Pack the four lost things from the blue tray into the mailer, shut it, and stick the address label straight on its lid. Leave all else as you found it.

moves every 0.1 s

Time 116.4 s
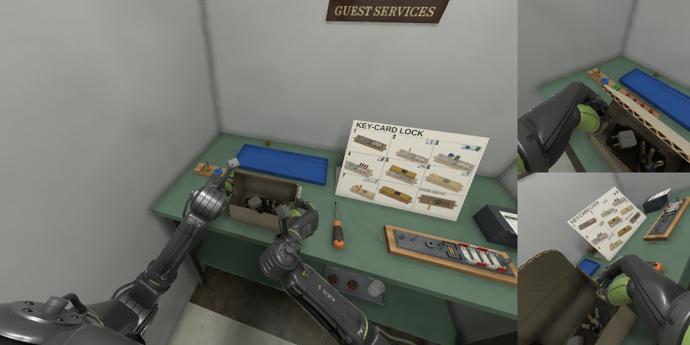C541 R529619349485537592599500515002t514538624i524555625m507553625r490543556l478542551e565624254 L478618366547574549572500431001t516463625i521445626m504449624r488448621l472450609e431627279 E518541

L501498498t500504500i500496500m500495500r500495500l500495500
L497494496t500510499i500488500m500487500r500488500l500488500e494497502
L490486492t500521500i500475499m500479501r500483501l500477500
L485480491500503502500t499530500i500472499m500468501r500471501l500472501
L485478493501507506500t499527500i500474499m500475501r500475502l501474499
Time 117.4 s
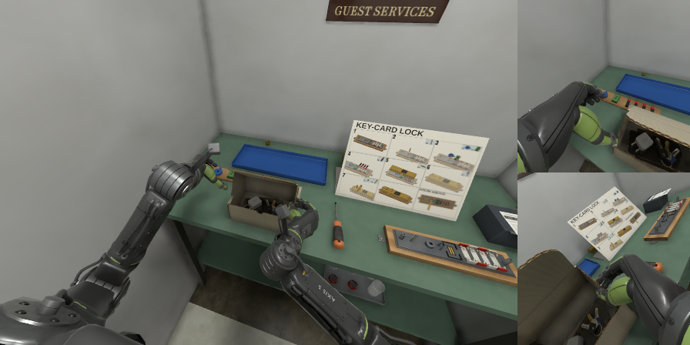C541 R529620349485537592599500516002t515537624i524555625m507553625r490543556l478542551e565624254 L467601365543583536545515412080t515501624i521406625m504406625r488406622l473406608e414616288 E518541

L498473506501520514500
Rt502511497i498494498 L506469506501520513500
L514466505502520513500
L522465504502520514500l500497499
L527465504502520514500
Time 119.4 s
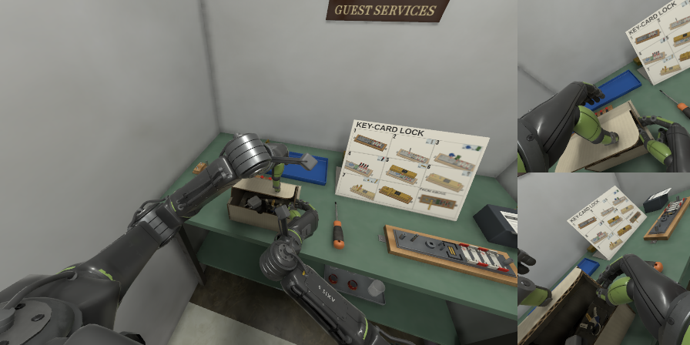C541 R529620349485537592599500516001t514537624i523554625m506552625r490543556l478542551e565624253 L515593354520596519474524406077t515498625i521406625m504406625r488405622l472404607e439600316 E518541

L499525497t500504499
L501523500t499505499
L501519501
L501513501
hold
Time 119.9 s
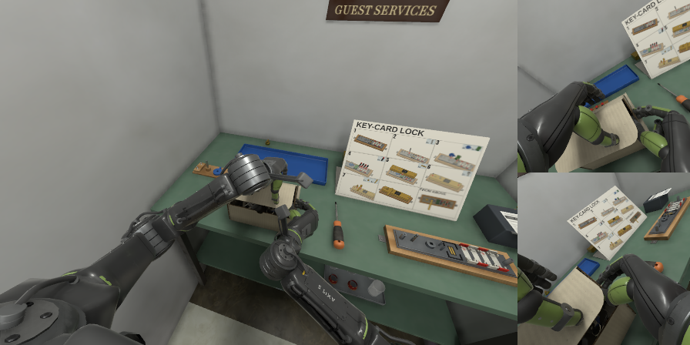C541 R529620349485537592599500516001t514537624i523554625m506552625r490543556l478542551e565624254 L515603354520596519474524406081t515502624i521406625m504406625r488405622l472404607e436605311 E518541

L500502500
hold
L500501499
hold
Rt501506498i500497499m500498499 L500500499t500499500
R501498498t500499500i500499500m500499500 L500499499500500500500
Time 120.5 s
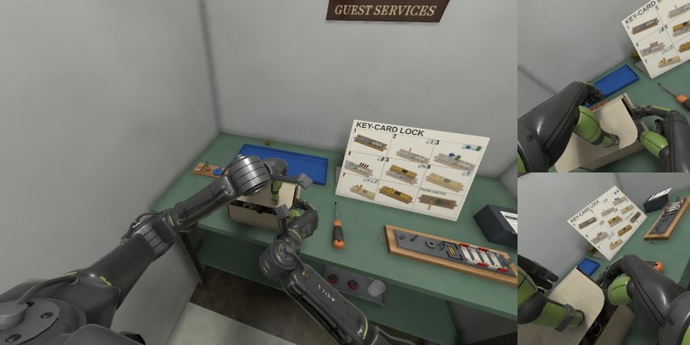C541 R529620349485537592599500516001t514537624i523554625m506552625r490543556l478542551e565624254 L515603354520596519474524406081t515502624i521406625m504406625r488405622l472404607e436605311 E518541

Rt500498500i500502500m500502500 L500498499
Rt500496500i500504500m500505500
R503497492t501491500i501511500m500513500r500499502l500499501
R507494482t501493500i500510500m500511500r500496504l501497503 Lt500498500
R513494481501497500500t501496500i500506500r500499505l500499504
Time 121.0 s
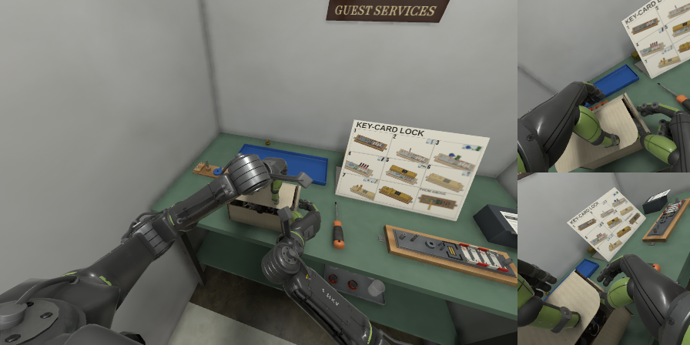C541 R530618346485537592599500516020t515528625i524564625m506563625r490541558l478540552e567625252 L515603354520596518474523406082t515503624i521406625m504406625r488405622l472404607e436605312 E518541

R521496491503492500500r500499503l500499503e535497486
R527500505505485501500r500500502l500501504e549490486 Lt499497501
R530504518505479501500r500501504l501499504e556483487
R528507525503477500500m501500500r500501504l501499504e554477494
R523506529499476497500r500500502 Lt500496501
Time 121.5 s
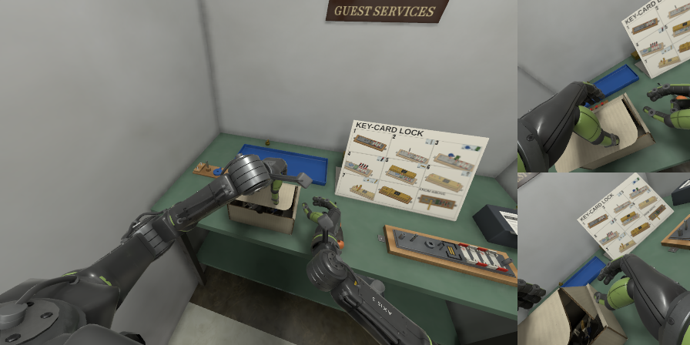C541 R542619350459531586590499544023t515528625i524565625m506565625r490541564l479539559e590619245 L515603354520596518474523406082t515503624i521406625m504406625r488405622l472404607e436605312 E518541

R516505531495476495500r500499501
R512504532493477493500r500499501 Lt500495501
R510505532492477492500e527456528
R509505533492477492500r500500501e522448535 Lt501495500
R508504532493479493500r500500501e514446537
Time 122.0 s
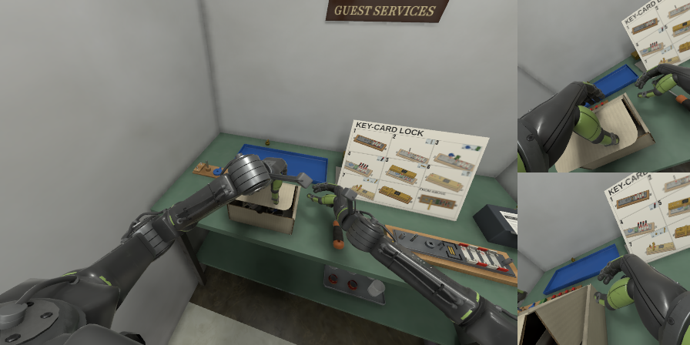C541 R547624366432546557563498578023t515528625i524565625m507565625r490540565l479539559e606598257 L515603354520596518474523406080t515501625i521406625m504406625r488405622l472404607e436605312 E518541

R504504529494483493500
R499504527494485493500
R497504526495488493500
R495503526496491493500
R490506524497493493500
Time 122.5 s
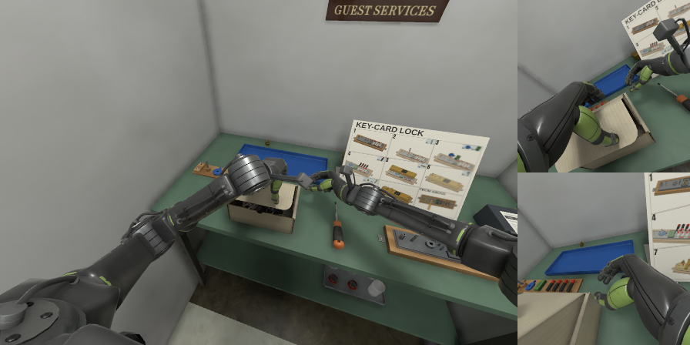C541 R547628380426559533540500591023t515528625i524565625m507565625r490540566l479539560e601571278 L515603354520596519474523406080t515500624i521406625m504406625r488405622l472404607e436605311 E518541

R489505524497494492500
R488505521497495493500
R484504516498496494500
R480508506498497495500e468502512 L500501500
R481508497e489508503 L501506503501499500500t499497501
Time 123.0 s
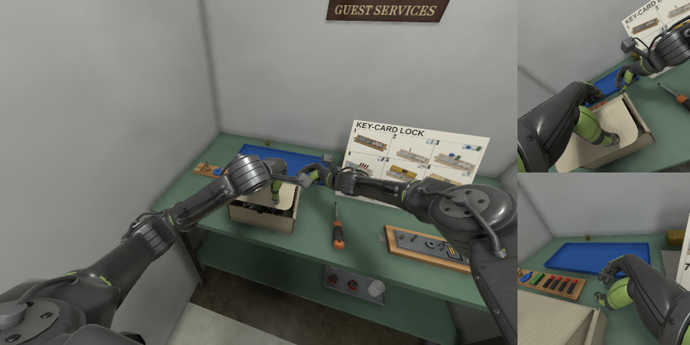C541 R539631390430568523531500595023t515528625i524565625m507565625r490540566l479539560e578560292 L515603354520596518474523406080t516500624i521406625m504406625r488405622l472404607e436605311 E518541

R486506492 L501511505500498500500
R494503493 L503513507498499501500
L503514508497500501500
L503514509496501501500t499496500
Rt499496500 L503514508496501501500
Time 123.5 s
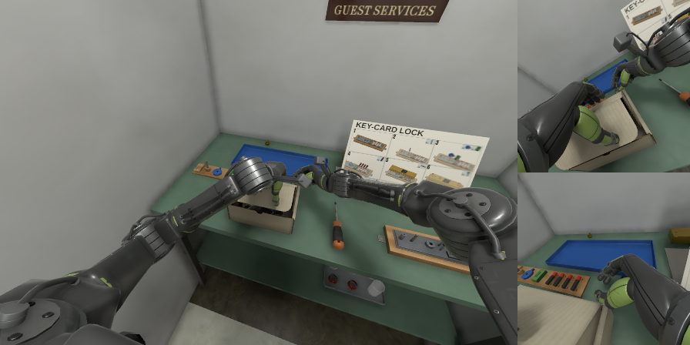C541 R536632389431568523532500595019t516531624i524565625m507565625r490540566l479539560e579562291 L516610358518597514475518405080t515501625i521406625m504406625r488405622l472404607e436606310 E518541

Rt498495500 L502514507497500501500t499497500
L502515504
Rt498493501 L500516500504499499500
L499515496507499498500
Rt498492501 L498512493505500500500
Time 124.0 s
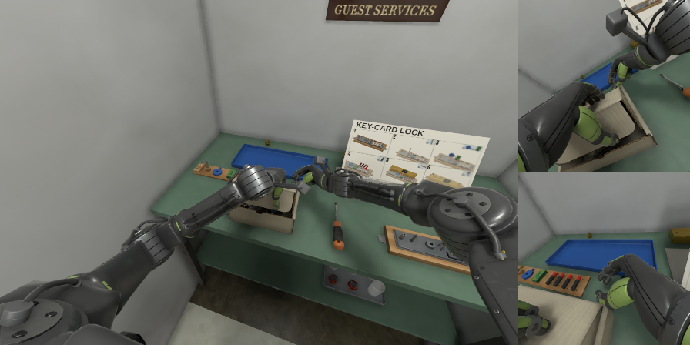C541 R536632389431568523532500595019t515531624i524565625m507565625r490540566l479539560e579561291 L516618359518597515475520405080t515501624i521406625m504405625r488405622l472404607e435609307 E518541

L498509492500500503500
Rt499492501 L499507491493501508500
L499506490487501511500i500501501m500503501
L500506490485501512500m500505501
R498502497 L500508490485501511500t501500500i501502501m500507501
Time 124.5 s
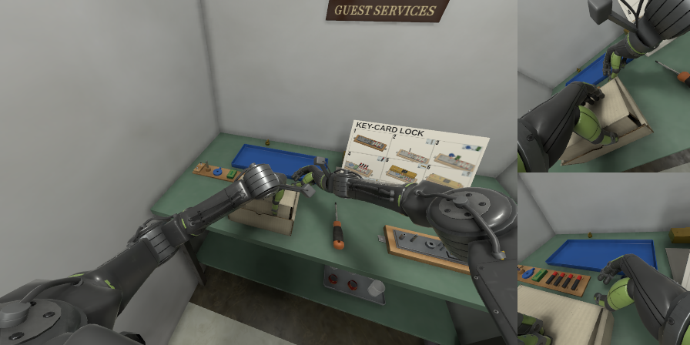C541 R535633388431568523531500595025t514525625i524565625m507565625r490540566l479539560e579562291 L515621355505600504472505404080t514498625i521404625m504401625r488405622l472404607e439607310 E518541

L500507492487501508500t501502500e514491510
Rt500500501 L499506494489500505500i500502500m500509501
Rt500501500 Lt500502500i500500499
Rt500502500 Lm501506500
Rt500503499 L500501497i500499500
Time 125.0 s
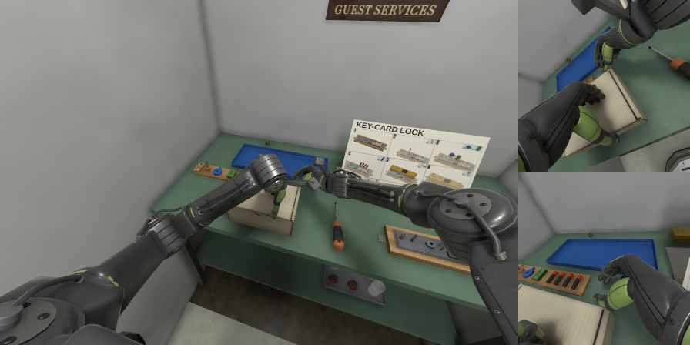C541 R535633388431568523531500595026t514525625i524565625m507565625r490540566l479539560e579562291 L515623353497599490472490404079t515501625i521406625m504408626r488405622l472404607e443604312 E518541

Rt501503499
R503495500 L500498498
R508487502t500502500 L500492499m500501500
R514477500t500501500 L500485499500500500500m499500500
R521470491 L500480499m499497500
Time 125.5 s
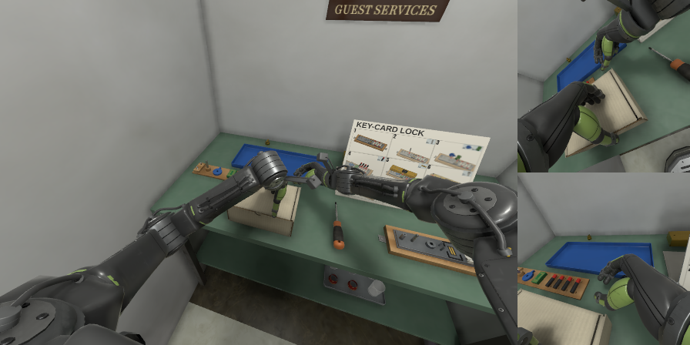C541 R538628389431568523532500595022t515528624i524565625m507565625r490540566l479539560e580557291 L515620353497599490472489405078t515501625i521406625m504410625r488405622l472404607e444603313 E518541

R527467483 L500480498m500496500
R528467480 L501480499
R524472481 L501483499
R518478485 L500487499
R511486490 L499491499
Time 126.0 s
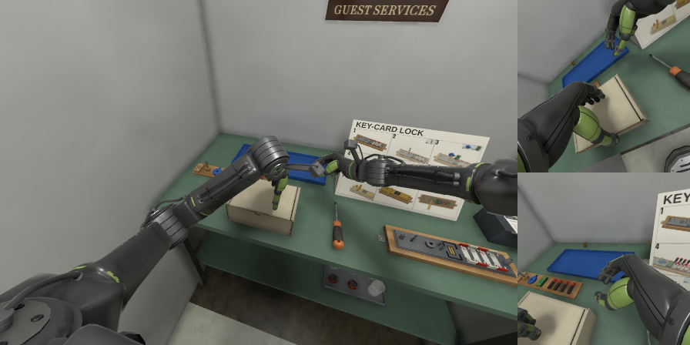C541 R551613381431568524532500595022t515528624i524565625m507565625r490540566l479539560e594542283 L515611353497599490472489405080t515501625i521406625m504406625r488405622l472404607e446600316 E518541

R504493495 L499495499
hold
hold
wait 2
R499499498
R498499498 L499499499
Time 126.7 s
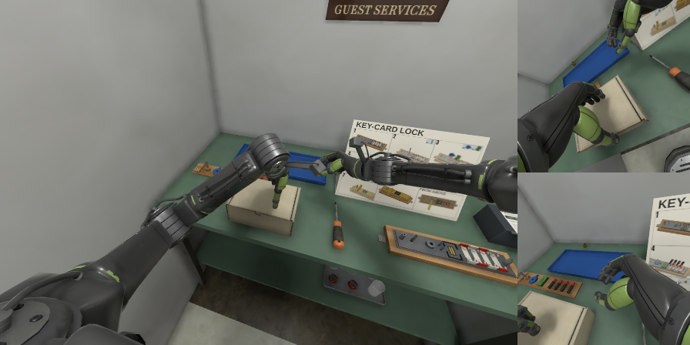C541 R552611380431568523532500595022t515528624i524565625m507565625r490540566l479539560e595541282 L515610353497599490472489405080t515501625i521406625m504406625r488405622l472404607e446599316 E518541

hold
hold
hold
R499499498
R497500498501499499500 L499499499
R495501499
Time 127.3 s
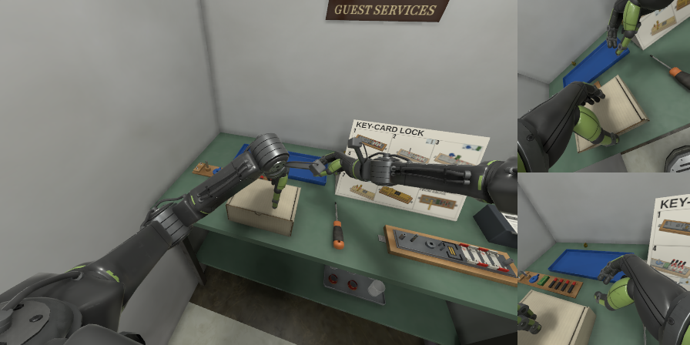C541 R551612380431569523531499595022t515528624i524565625m507565625r490540566l479539560e595541282 L514610353497599490472489405080t515501625i521406625m504406625r488405622l472404607e446599316 E518541

R493502499502498500500
R491503498504498500500
R490503498504498499500
R489503498505498498500
R488502498505497498500 L500499499
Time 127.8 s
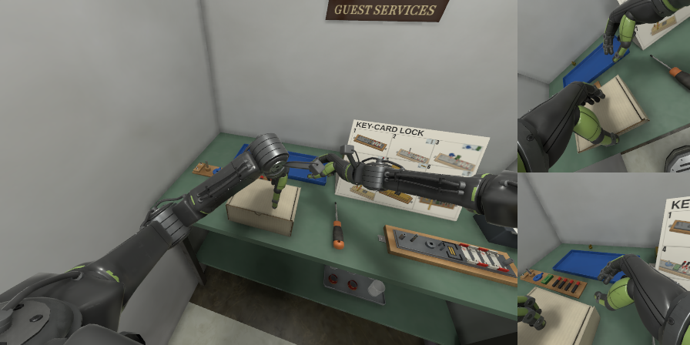C541 R546614380431568525527492596022t515528624i524565625m507565625r490540566l479539560e598548282 L514610353497599490472489405080t515501625i521406625m504406625r488405622l472404607e446599316 E518541

R490502497505498498500
R492501497506498497500e507524495 Le500500500
R496501497506498496500e508528493
R500500497506498496500e508528493
R504500497506498494500e508528491
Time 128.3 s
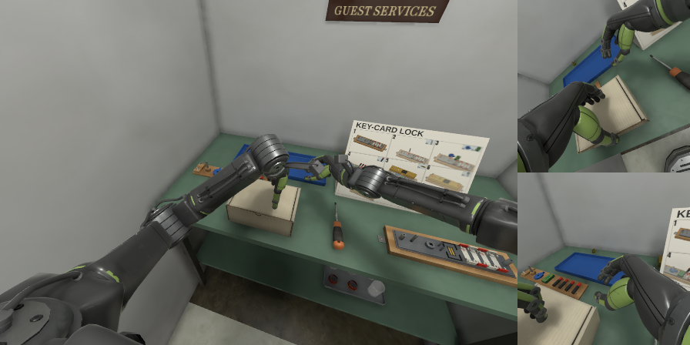C541 R544615379435570529522481596022t515528624i524565625m507565625r490540566l479539560e602561278 L514611353497599490472489405080t515501625i521406625m504406625r488405622l472404607e446599316 E518541

R508501495505498493500e508527490
R513498495505498493500e509527486
R518499493505498492500e509527484
R523500492505498491500e509526482
R528499491505498490500e508525482
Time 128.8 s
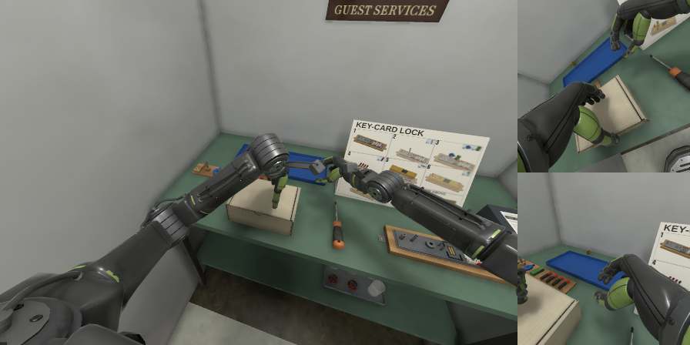C541 R554615377445576533515470594022t515528624i524565625m507565625r490540566l479539560e608576270 L515611353497599490472489405080t515501625i521406625m504406625r488405622l472404607e446599316 E518541

R531499489504497489500e508524480
R534499486504496489500e508522479
R536499485504496489500e507520478
R537499484505496489500e506518479
R538499483505495489500e506516479
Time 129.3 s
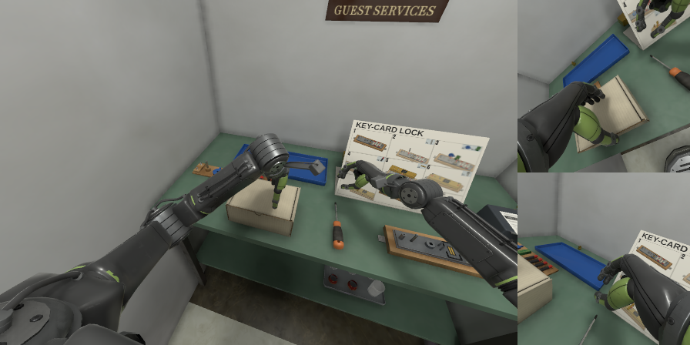C541 R574616370458584536501461592022t515528624i524565625m507565625r490540566l479539560e612587258 L514611353497599490472489405080t515501625i521406625m504406625r488405622l472404607e446599316 E518541

R537499482504495488500e505515480
R535498482504496488500e504513481
R533498482505496489500e504511482
R530497482504496490500e503508484
R527497483504496491500e502507486
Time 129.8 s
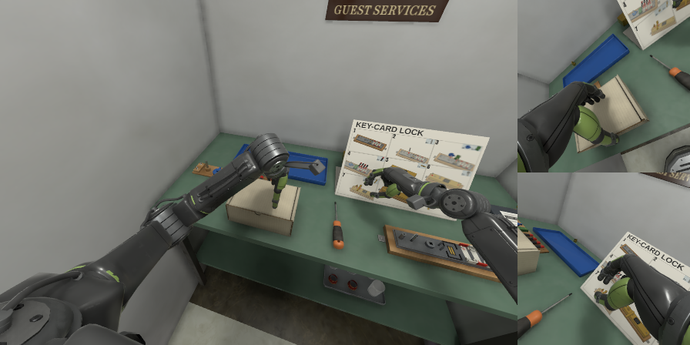C541 R593615361472587540486455588022t515528624i524565625m507565625r490540566l479539560e615594247 L514611353497599490472489405080t515501625i521406625m504406625r488405622l472404607e446599317 E518541

R522497486503496492500e502505489
R518498488503497493500e502504491
R514497490502498495500e501503493
R509497493501499497500e500502496
R504499496501499498500
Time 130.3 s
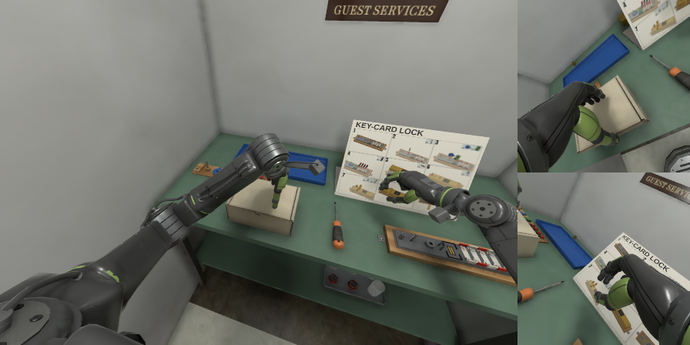C541 R601614356479588542478453586022t515528624i524565625m507565625r490540566l479539560e616595241 L514611354497599490472489405080t515501625i521406625m504406625r488405622l472404607e446599317 E518541

hold
R499498499
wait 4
R498498500
hold
hold
hold
Rt500498501i500503501m500499500
Rt500489502i499514503m499491494
Rt500475502i496527502m498481476
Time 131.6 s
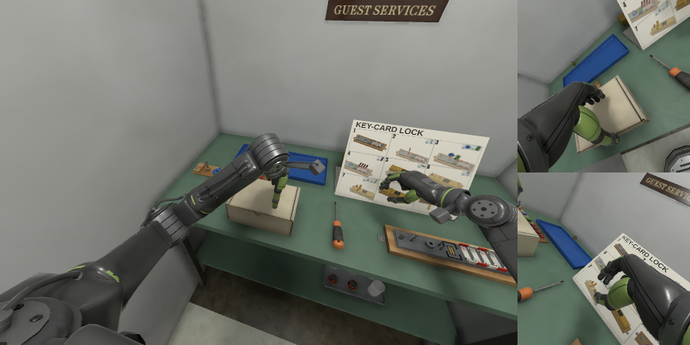C541 R602614356479588543477453585026t515525625i524570627m506562624r490540566l479539560e616596241 L514611353497599490472489405080t515501625i521406625m504406625r488405622l472404607e446599317 E518541

Rt500467499i496533498m499479462
Rt500471496i493525495m500489460
Ri498514496
Rt500492498i496505498m501499491
Rm500501496
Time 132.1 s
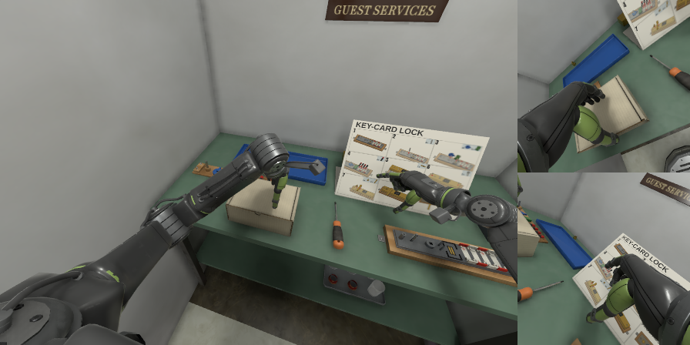C541 R602614356479588543477453585071t515488623i517606624m506543577r490540566l479539560e616596241 L514611353497599490472489405080t515501625i521406625m504406625r488405622l472404607e446599317 E518541

Rm500501498
hold
hold
E491500
E468500
E438500
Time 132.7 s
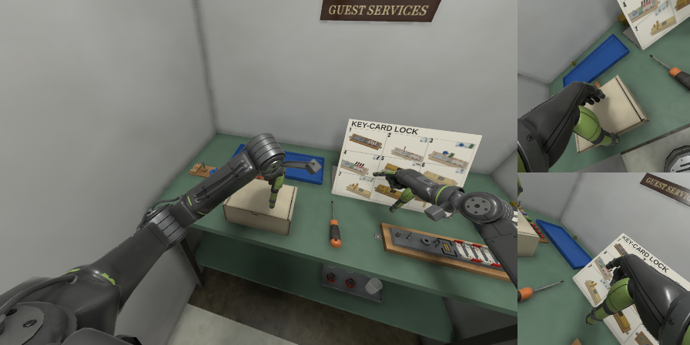C541 R597614360477588542474453584072t515487623i515606624m506544575r490540566l479539560e616596246 L510611354497599489476489404080t515501625i521406625m504406625r488405622l472404607e443599315 E516541

E417500
E416500
E438500
hold
hold
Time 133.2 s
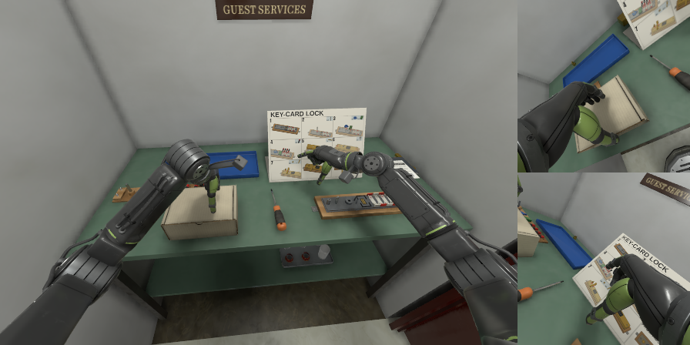C541 R544614386464588531445453569072t515487623i515606624m506544575r490540566l479539560e602596286 L465611349501599489512489401080t515501625i521406625m504406625r488405622l472404607e416599288 E495541

hold
hold
hold
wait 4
B503494492
B510482477
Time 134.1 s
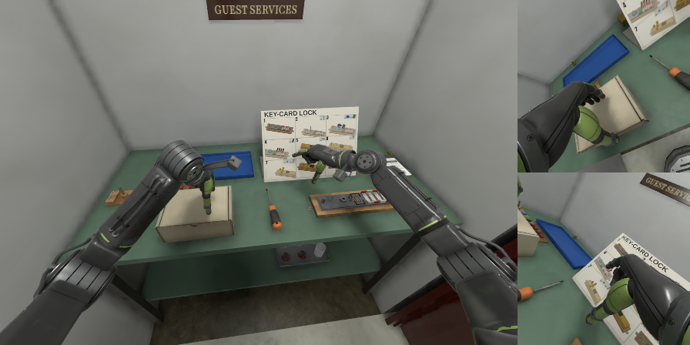C541 R541614387464588531444453568072t515487623i515606624m506544575r490540566l479539560e602596288 L463611349502599489514489402080t515501625i521406625m504406625r488405622l472404607e416599288 E494541

B517468460
L507500503500500501500 B522457447
B525450438
B526449436
B524452440
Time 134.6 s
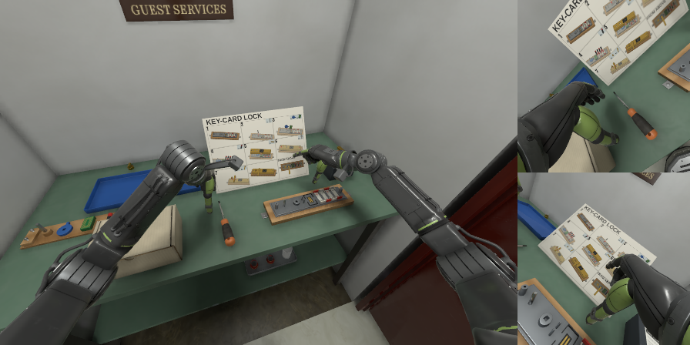C541 R542615386463588530445453569072t515487623i515606624m506544575r490540566l479539560e601595287 L463611349501599489514489402080t515501625i521406625m504406625r488405622l472404607e415599286 E494541

B520459450
B515471463
B508485479
hold
hold
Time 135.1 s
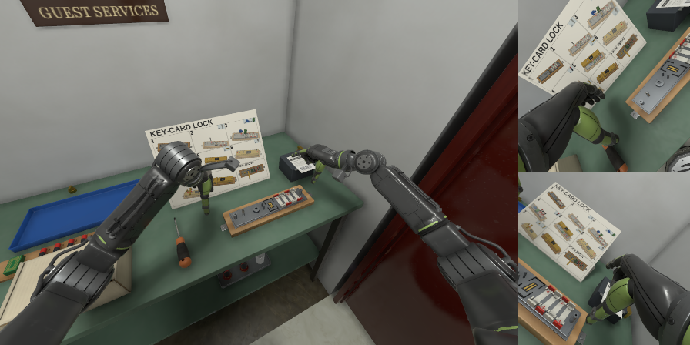C541 R540614386463588531444453568072t515487623i515606624m506544575r490540566l479539560e600595287 L461610348501599490514490402080t515501625i521406625m504406625r488405622l472404607e412599285 E494541

hold
hold
hold
hold
hold
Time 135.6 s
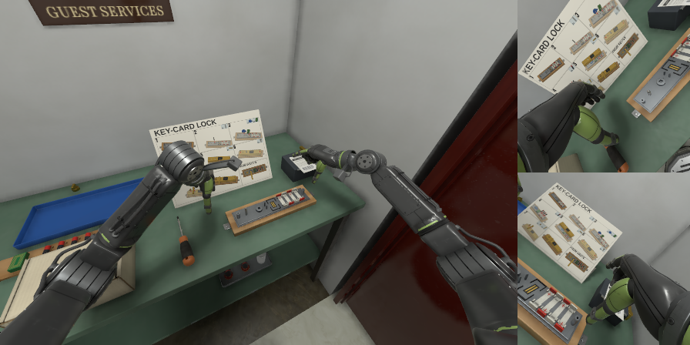C541 R541614387463588531444453568072t515487623i515606624m506544575r490540566l479539560e601596288 L463611349501599490514489402080t515501625i521406625m504406625r488405622l472404607e415599287 E494541

hold
hold
hold
L500499499
hold
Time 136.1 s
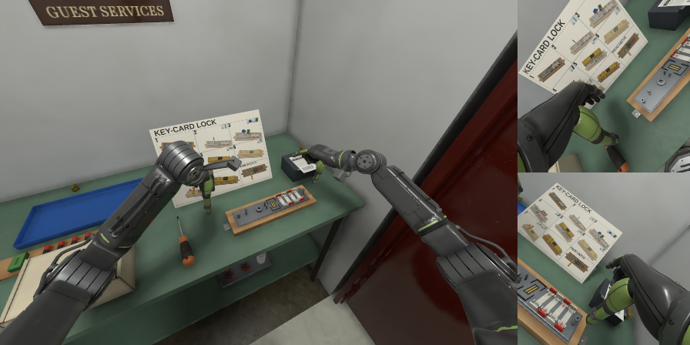C541 R541614386463588531444453568072t515487623i515606624m506544575r490540566l479539560e602596288 L463611349501599490514490402080t515501625i521406625m504406625r488405622l472404607e415599287 E494541

hold
hold
hold
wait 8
R506500501504502503500t500509502i500485502
R515502502509505506500t500512502i500482502
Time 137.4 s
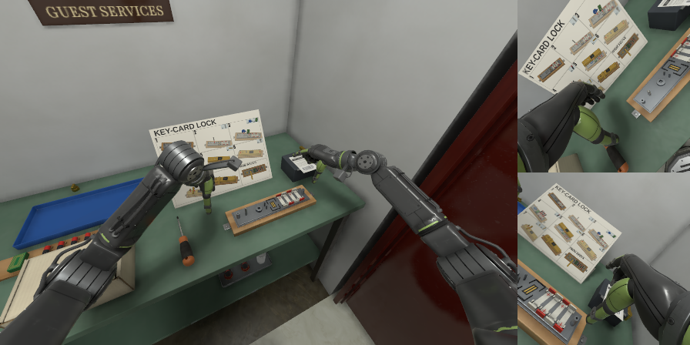C541 R542614387462586533446450568068t515490624i515602625m506544575r490540566l479539560e602596287 L463611349501599490514490402080t515501625i521406625m504406625r488405622l472404607e415599287 E494541

R523505504513508509500t500513501i500485501
R527506505516510511500t500511500i500489500
R529508506517511511500t500509500i500489500
R528507506517510510500t500510500i500489500
R522506505513508508500t500510500i500488500
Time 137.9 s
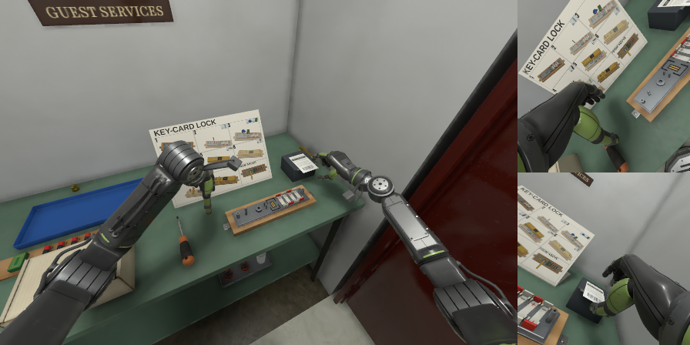C541 R556617392456565562469424558038t515508625i515578626m506544575r490540566l479539560e597610276 L463611349501599490514490402080t515501625i521406625m504406625r488405622l472404607e415599287 E494541

R514505503509506505500t500509500i500488500
R507501501505504502500t500509500i500494500
Rt500509500i500496500
R499498499501500500500t500510500
Rt500503499i500494499m500500499r500500499
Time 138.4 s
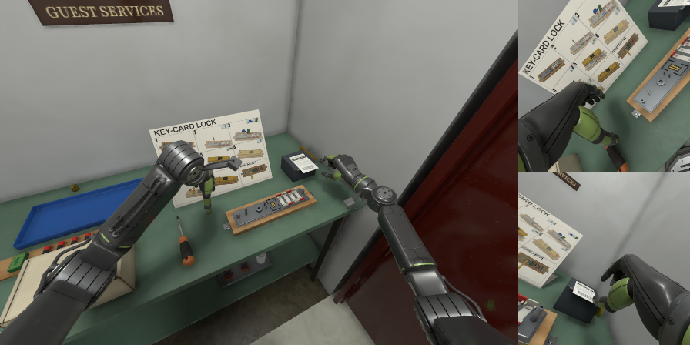C541 R561618393457557570476418552018t515523625i515568626m506543574r490540566l479539560e591616274 L463611349501599490514490402080t515501625i521406625m504406625r488405622l472404607e415599287 E494541

Rt500504500i500499500m501500500r499500500
R498501499m501500500r499500500
R496512502m500500501r500500501
R494525506t500501500m499500500
R492529511
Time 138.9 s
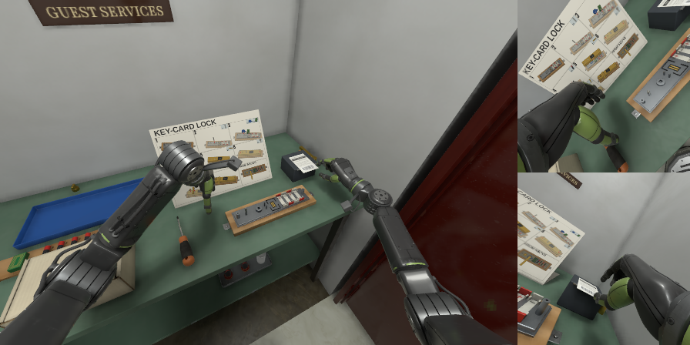C541 R559624394456557570476418552014t515526625i515567626m506543574r490540566l479539560e585618275 L463611349501599490514490402080t515501625i521406625m504406625r488405622l472404607e415599287 E494541

R491525513
R489515514
R489506515
R490500516
R491498515
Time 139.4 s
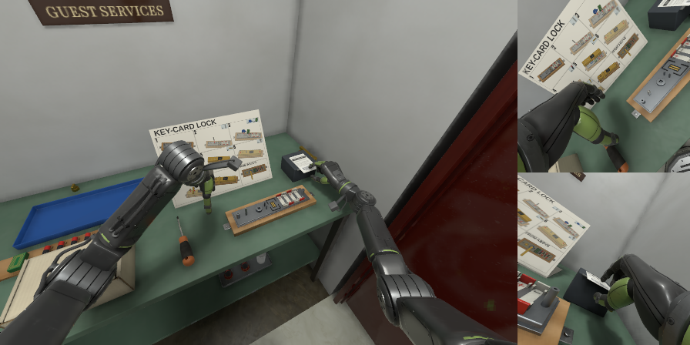C541 R555632403456557570476418552014t515526625i515567626m506543574r490540567l479539560e575616285 L463611349501599490514490402080t515501625i521406625m504406625r488405622l472404607e415599287 E494541

R494498509
hold
hold
hold
hold
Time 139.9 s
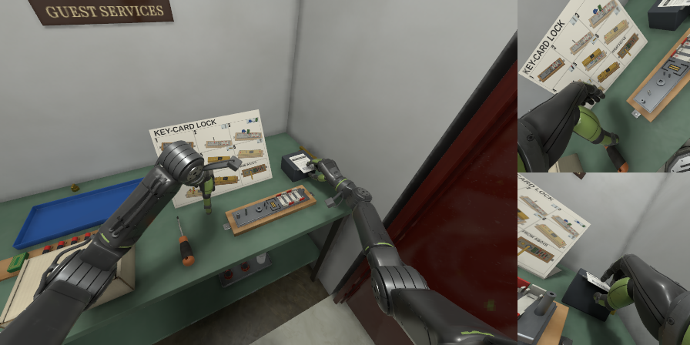C541 R553632405456557570476418552014t515527625i515567626m506543574r490540567l479539560e574615287 L463611349501599490514490402080t515501625i521406625m504406625r488405622l472404607e415599287 E494541

hold
hold
R500498499
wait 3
Rt500506500i500494500
hold
Rt500506500i500493500
Rt500506500i501493500
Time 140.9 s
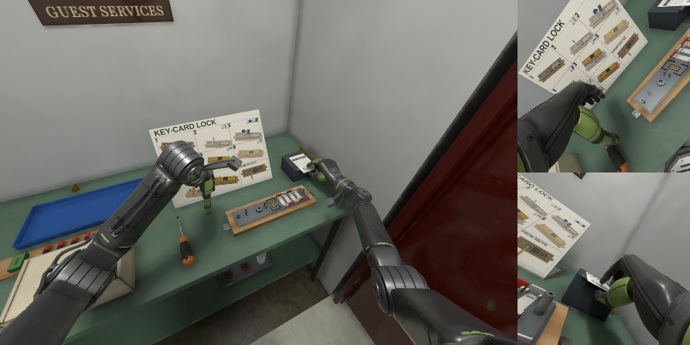C541 R553632405457557570476418552005t515532625i516561626m506543574r490540567l479539560e574615287 L463611349501599490514490402080t515501625i521406625m504406625r488405622l472404607e415599287 E494541

Rt500506500i501493500
Rt500506499i501493499
Rt500506499i501494499
Rt500502499i500497499
Rt500505498i501492497m500500499r500500499l500500499
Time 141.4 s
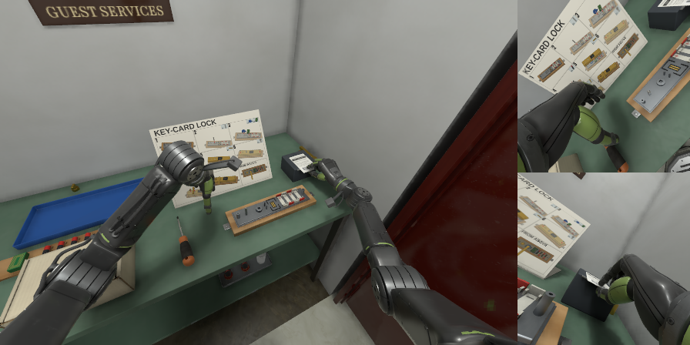C541 R553632405457557570476418552000t515538625i516555626m506543574r490540567l479539560e574615287 L463611349501599490514490402080t515501625i521406625m504406625r488405622l472404607e415599287 E494541

Rt501509497i502488496m500500497r500500497l501500497
Rt501511496i502487495
Rm500500497r500500497l501501497
Rm500500497r500500497l501500497
Rm500500497r500500497l500500498
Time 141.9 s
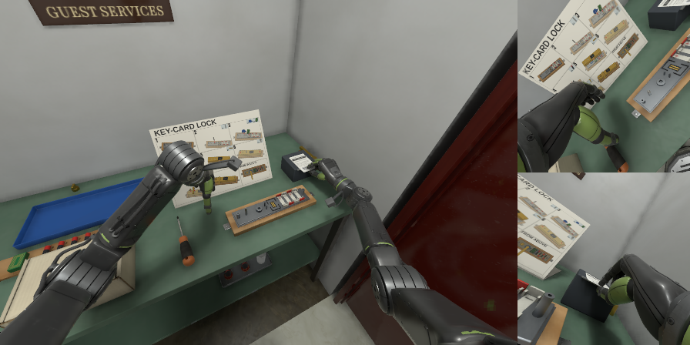C541 R553631406456557570476418552000t515540623i516554626m506544570r490540562l479539556e574615288 L463611349501599490514490402080t515501625i521406625m504406625r488405622l472404607e415599287 E494541

Rm501500497r500500497l500500498
Rm501500497r500500497l500500498
hold
R499496499m500500497r500501497l500501498 L500497507500501499500
R498488501 L500494521501502498500
